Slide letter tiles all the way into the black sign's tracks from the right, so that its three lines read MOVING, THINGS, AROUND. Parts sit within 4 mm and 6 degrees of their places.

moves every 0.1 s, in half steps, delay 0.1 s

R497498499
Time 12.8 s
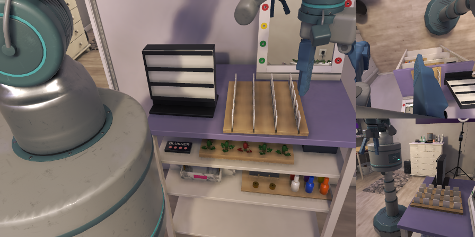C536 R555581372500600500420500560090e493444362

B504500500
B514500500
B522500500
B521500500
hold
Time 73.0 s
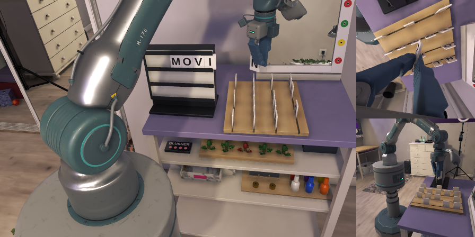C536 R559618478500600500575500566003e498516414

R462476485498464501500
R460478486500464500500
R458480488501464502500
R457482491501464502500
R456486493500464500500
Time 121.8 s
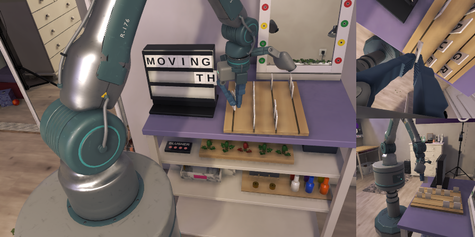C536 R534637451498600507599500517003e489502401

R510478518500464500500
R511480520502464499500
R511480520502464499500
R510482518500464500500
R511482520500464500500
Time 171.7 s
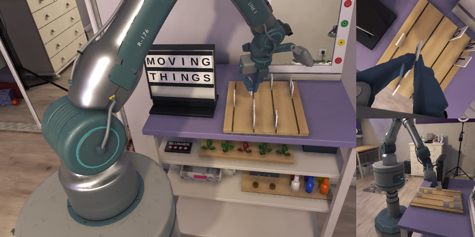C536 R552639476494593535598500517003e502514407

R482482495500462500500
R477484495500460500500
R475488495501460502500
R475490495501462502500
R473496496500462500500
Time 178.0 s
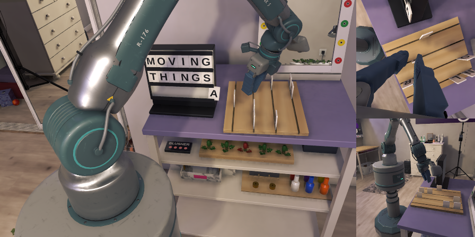C536 R548633464477593527575499566018e504511401

R528488470498538501500
R528490470499540498500
R527494466499540498500
R524498465500538500500
R525504467500538500500
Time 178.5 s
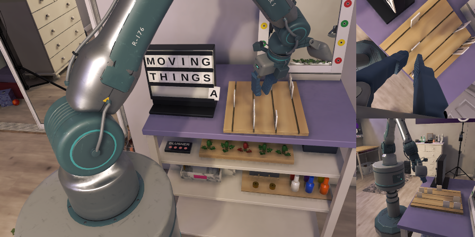C536 R557630455489593534595499532018e503507394

R523508467500538500500
R521512466498538501500
R521516468498538501500
R520526470500534500500
R518540471499528498500
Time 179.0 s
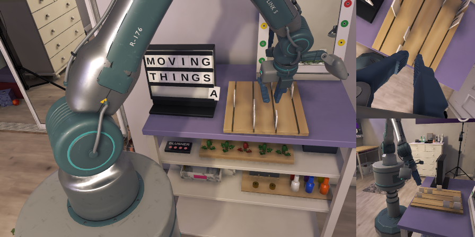C536 R564633446501593536600500496018e503506390

R513544477499520498500
R506536487
R501520496
hold
hold
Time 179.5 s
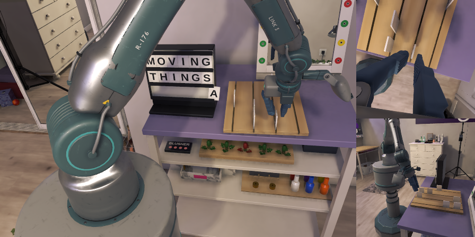C536 R567643441507593536598500482018e508509390

hold
R497498499
R497500499
R496508499
R493518498
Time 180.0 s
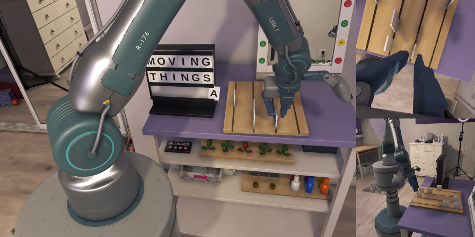C536 R567643441507593535598500482018e508509390

R493528498
R494534500498500501500
R494534500
R494526502500500500500
R494518500
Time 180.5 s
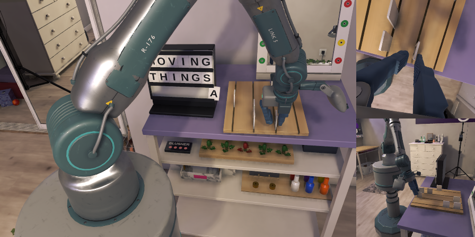C536 R566652441506594535598500482018e511513393

R494508500
R494502500
hold
hold
R498498501500500500482
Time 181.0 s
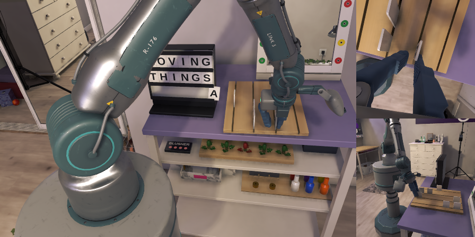C536 R565654441506594535598500482018e513515393

hold
hold
R497496499
hold
hold
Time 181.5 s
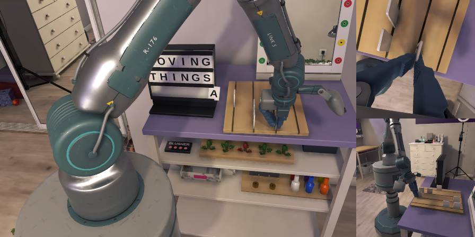C536 R566654441506594535598500482003e513515393

R497496499
R497484499
R496468501
R493450504500496500500
R490438509500490500500
R488444514500478500500
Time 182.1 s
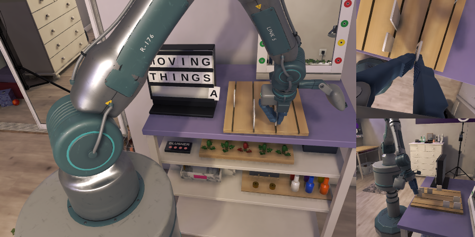C536 R565648442506594535599500483003e510512392

R483458518500468500500
R482472523500464500500
R481476525500464500500
R477480526500464500500
R477480526500464500500
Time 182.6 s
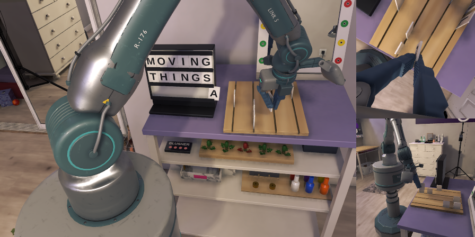C536 R562638447496594535599500510003e506508392

R477484526501464502500
R478486528503464501500
R476490529502464499500
R476490529500464500500
R476492529500464500500
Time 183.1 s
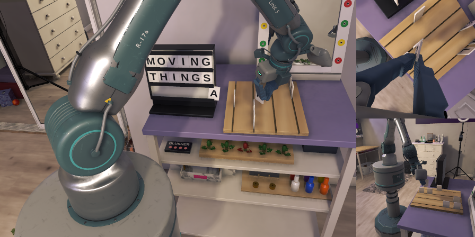C536 R556635454485594532590500543003e505510396

R476498529500464500500
R475502527502464499500
R475502527502464499500
R474506525500464500500
R474508525500464500500
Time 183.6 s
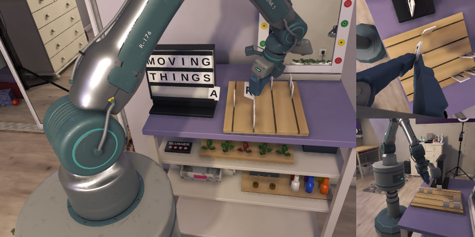C536 R550635462475594525571500570003e506514402

R474510525500464500500
R476510524500464500500
R476512523500464500500
R473514521502464499500
R466514524502468499500
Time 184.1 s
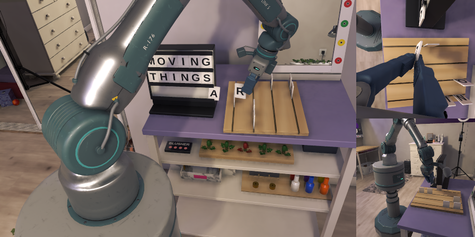C536 R545638468469594515547501588003e506520410

R462516525500476500500
R464512520500486500500
R475508512
R485502505
hold
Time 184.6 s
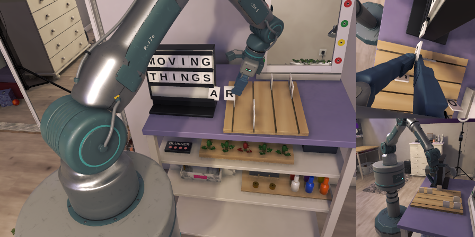C536 R536642474467594508526500597003e504522416

hold
hold
R497496499
R495494497502500499500
R491494499
R489496499
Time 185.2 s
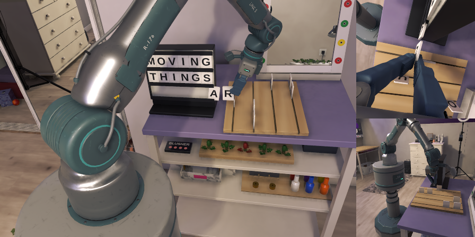C536 R535642475466594509526500597003e503522416

R488498502
R488498502
R486496502
R486496502
R488498502
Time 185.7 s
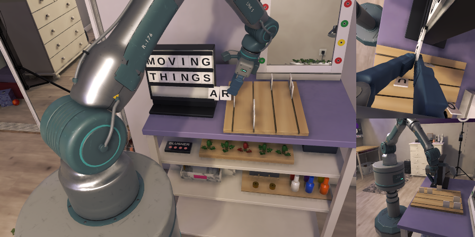C536 R533642475467594509526500597003e502521416

R488498502
R488498502
R488498502
R488498502
R488498502
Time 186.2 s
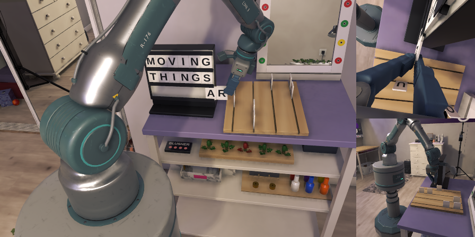C536 R530642476467594509526500597003e501520416

R488498502
R488496502
R488496502
R488498502
R488498502
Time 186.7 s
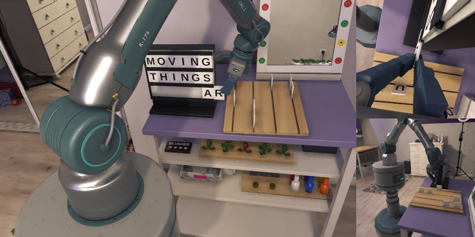C536 R527642477467594509526500597003e499519417

R487496500501500502500
R487496500
R487496500
R488496502
R488496502
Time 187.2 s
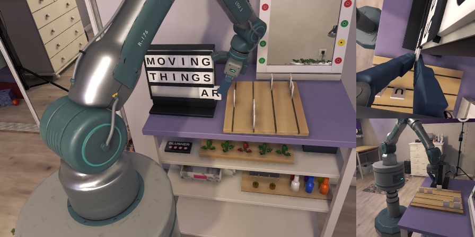C536 R524642477466594510526499596003e498518417

R490496501
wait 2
R497496499
hold
R497496499500500500512
hold
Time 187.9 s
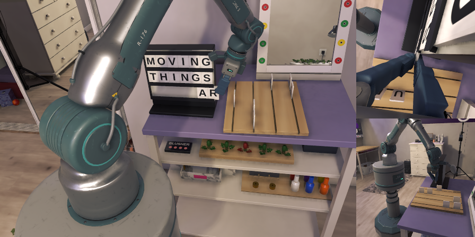C536 R522642478466594510526499597003e497518417

hold
R499498498
R505498496
R515496495
R534494493
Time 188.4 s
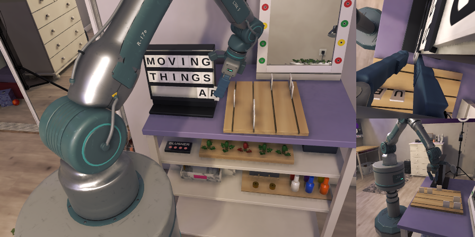C536 R523642478466594510526500597018e497518417

R551488488
R560482489500506500500
R559476495500516500500
R554476504500528500500
R547476510499536498500
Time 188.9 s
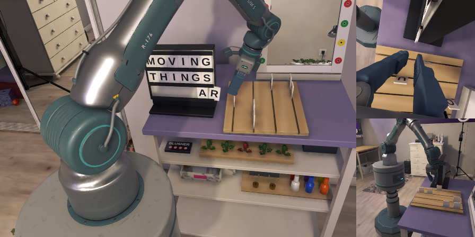C536 R536639476466593511531500595018e503521415

R542478512499538498500
R540480514502538499500
R541482516502538499500
R542482518500540500500
R538484521500540500500
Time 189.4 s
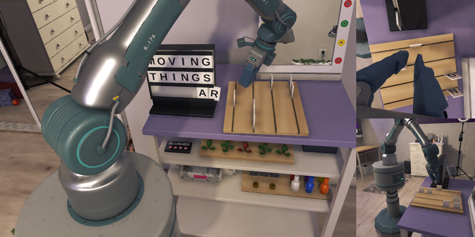C536 R548634480472593522561499579018e506521412

R537486524499538498500
R536488526499538498500
R536488528500538500500
R536490528500538500500
R537494530499538498500
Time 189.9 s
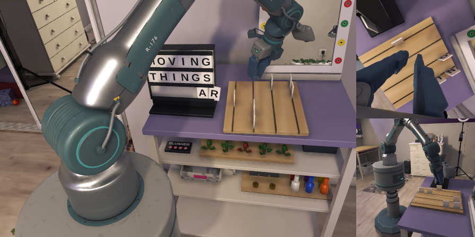C536 R558631486481593530585500552018e508523412

R533498531499538498500
R533500531502540499500
R533502531502540499500
R531508532499538498500
R529512533499538498500
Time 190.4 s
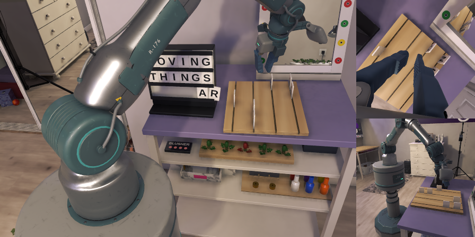C536 R568631495493593535598500518018e509527415

R529518531500538500500
R530526526500536500500
R527540525501528497500
R521542520501518497500
R510534511
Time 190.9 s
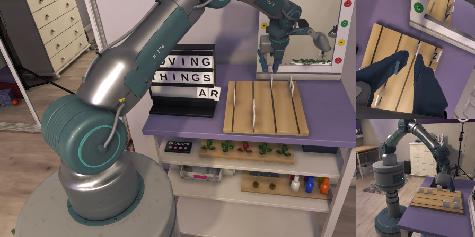C536 R577638503505594535599500486018e511535420

R503520503500502500500
hold
hold
hold
hold
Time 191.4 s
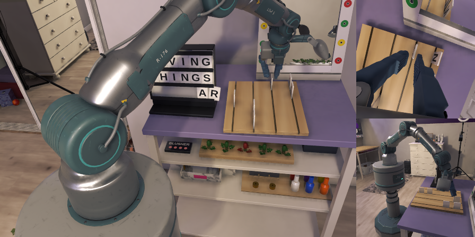C536 R578644504506594535598500482018e512540422

hold
R497506499
R497518499
R497530499501502497500
R497534499
R493532498
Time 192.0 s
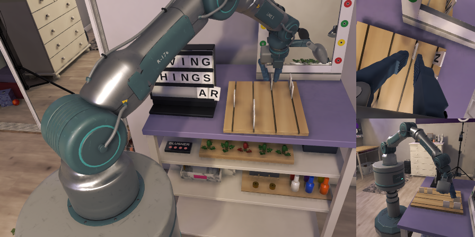C536 R578648504507593535598499481018e513542423

R494524500
R494514500
R496506499
R496502499
hold
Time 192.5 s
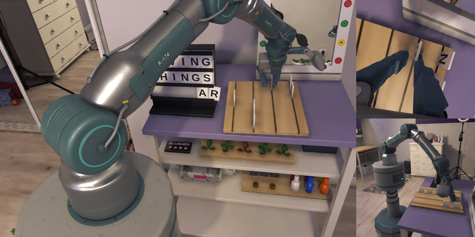C536 R578654504507593535598499481018e513544424

R497498499500500500482
hold
hold
hold
hold
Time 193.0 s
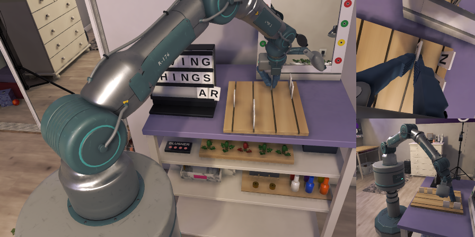C536 R577654504507593535598499481003e513544424

hold
R497490499
R497476499
R497454499500498500500
R497432499500492500500
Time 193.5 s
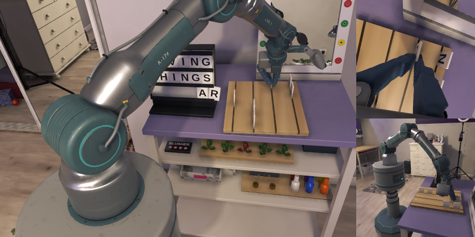C536 R577652504507593535598499481003e513543424

R494428496500484500500
R491438490500472500500
R486452483501464502500
R484460478501462502500
R481466473500464500500
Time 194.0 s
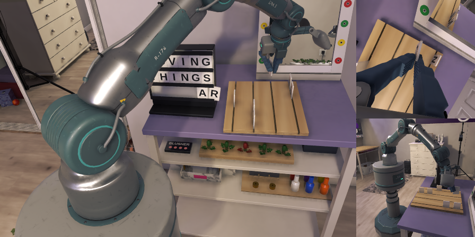C536 R576636502499593536600500504003e512536420

R477470468500464500500
R472474465500462500500
R471482463500462500500
R471486461500464500500
R468492460498464501500
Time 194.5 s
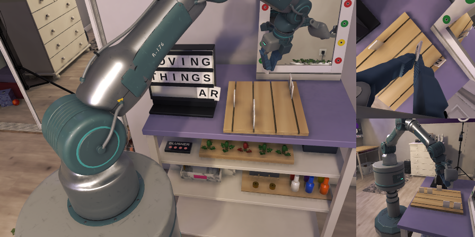C536 R570630494489593534594499534003e511530415

R466494461498464501500
R466498459498462501500
R464500459501462502500
R464502459501464502500
R462508460500464500500
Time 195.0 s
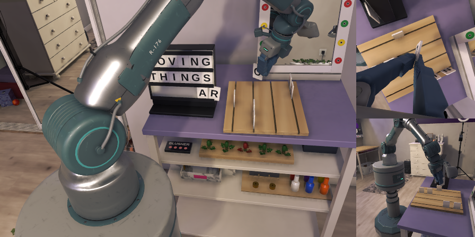C536 R561630483476593527575499567003e510525412

R460510460500464500500
R457512465498462501500
R454516469498462501500
R452522476500464500500
R450524483500464500500
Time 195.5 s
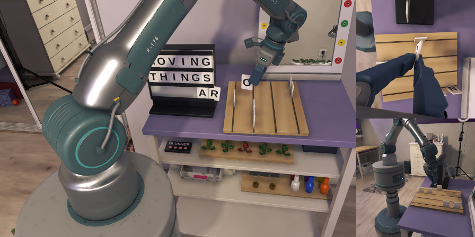C536 R550634474469593517548500588003e509522410

R448526494500466500500
R442530504498474501500
R448528508498484501500
R463518510
R479506507
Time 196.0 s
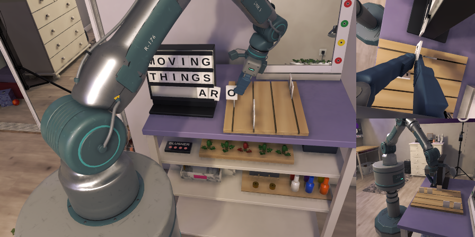C536 R537642474466594509526501597003e505523415

R490500501
hold
hold
hold
R497496499502500499500
R497496499504500499500
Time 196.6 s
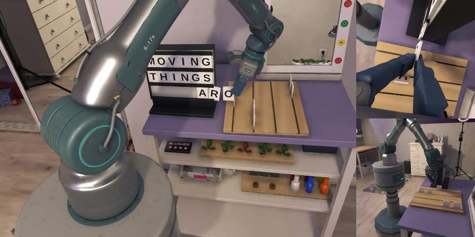C536 R536642474466593509526500597003e504522416

R493496498
R492496501
R488496502
R488498502
R488498502
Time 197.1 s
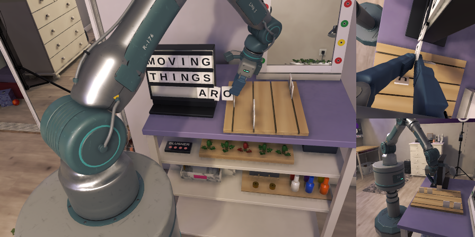C536 R535642474466593510526499597003e503521415

R488498502
R488498502
R488498502
R489496504
R489496504
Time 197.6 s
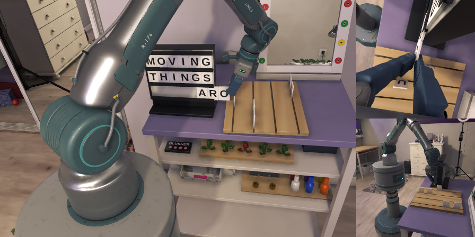C536 R532642475466593510526499597003e502520416

R488498502
R488498502
R488498502
R488498502
R488498502
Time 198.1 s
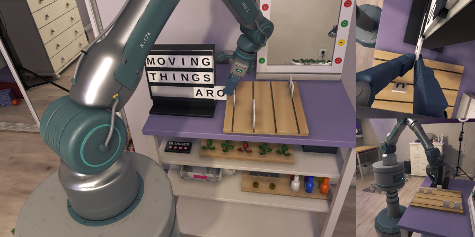C536 R529642476466594510526499597003e500520416

R488496502
R488496502
R488498502
R488498502
R488498502
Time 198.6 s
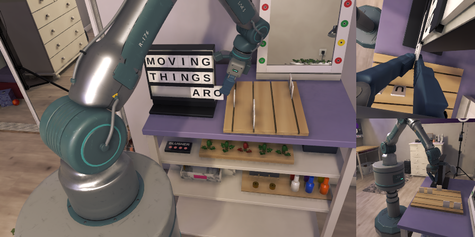C536 R526642477466594510526499597003e499519417

R488498502
R488498502
R490496501
R490496501
R490498501
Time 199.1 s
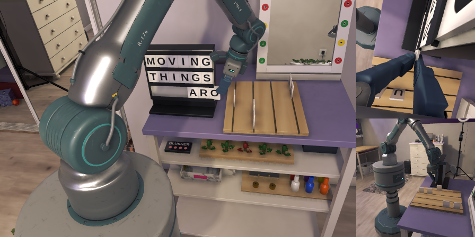C536 R523642478466594510526499597003e498518417

hold
hold
hold
R499498498500500500512
hold
hold
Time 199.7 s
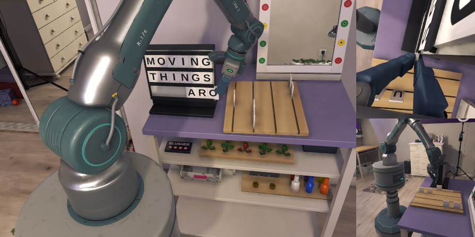C536 R522642478466593510526499597003e497518417

hold
hold
hold
R503496497
R513496496
R531492492
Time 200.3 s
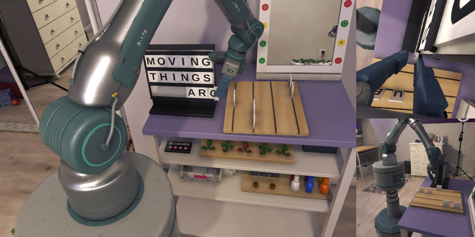C536 R523642478466593510526499597018e497518417

R549488488
R554484485500508500500
R543484484500520500500
R529484486499530498500
R519484488499536498500
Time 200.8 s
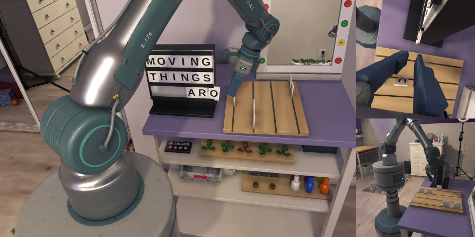C536 R534640475466593512532499595018e502519414

R515484489500538500500
R515488489500538500500
R515488489500538500500
R515486489500538500500
R515486487500538500500
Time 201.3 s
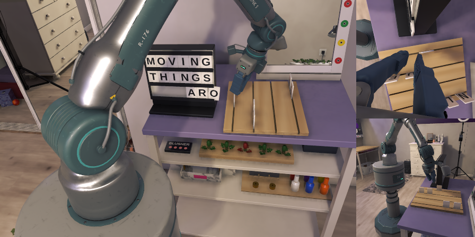C536 R539637472473593523563499578018e502515408

R515488487499538498500
R514490485497538499500
R515488487498538501500
R517490486500536500500
R516494484500536500500
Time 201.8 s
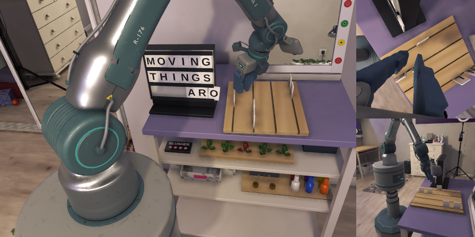C536 R543634469481594530584499554018e500510403

R515496482500538500500
R515500482500538500500
R515502482500538500500
R516504484500538500500
R513508483497538499500
